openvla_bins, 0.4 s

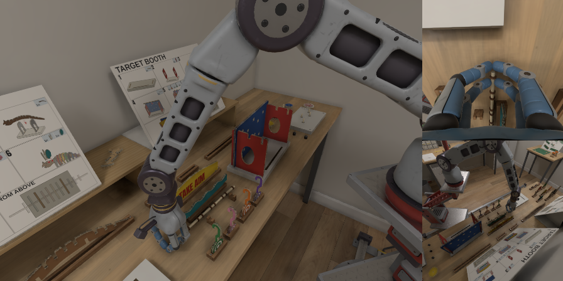R -109 281 655, 2 84 55, -79 -32 52, 0, tips 18 -7 145, 18 7 145, -18 10 146, -18 -10 146. Base. Camera 1387, -2 -84 -55

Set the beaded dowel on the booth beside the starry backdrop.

114 140 111 128 128 128 0 128 128 128 128 128 128 128 128 128 128 128 128 128 128 128
